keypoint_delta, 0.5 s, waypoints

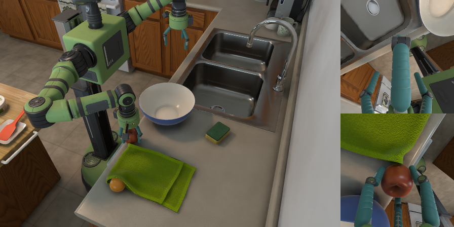R -164 834 709, 0 100 0, -85 0 -52, 62. L 34 635 1113, 0 100 0, -40 0 -92, 102. Camera 873, 0 70 71, 100 1 0

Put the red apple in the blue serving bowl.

R503432503495500498505500504 L500500500
